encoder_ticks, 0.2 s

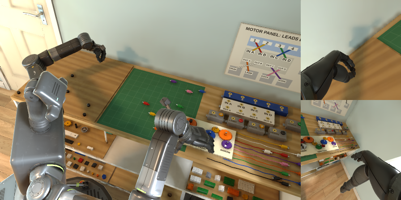R joints 122 41 -72 87 -102 98 -136, 564 -215 325, 0 0 -100, 100 0 0, 96, tips 15 -12 123, 21 106 124, 4 106 125, -13 107 122, -28 104 102. L joints 121 110 -96 102 61 -78 42, 338 673 98, 0 0 -100, -63 -78 0, 11, tips 15 -34 124, 23 -61 125, 6 -61 125, -10 -42 56, -22 -42 51. Torso joints 179. Base. Camera 268 -631 1058, 21 66 -72, 96 -27 4
3431,2517,1233,3042,891,3159,497,96,15,-12,123,21,106,124,4,106,125,-13,107,122,-28,104,102,3422,3296,960,3206,2740,1164,2530,11,15,-34,124,23,-61,125,6,-61,125,-10,-42,56,-22,-42,51,179,0,0,2048

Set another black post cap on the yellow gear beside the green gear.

3433,2516,1233,3041,892,3160,497,96,15,-12,123,21,106,124,4,106,125,-13,107,122,-28,104,102,3412,3255,949,3271,2751,1162,2574,0,15,-41,122,23,-57,124,6,-57,124,-10,-42,57,-21,-42,51,178,0,0,2048
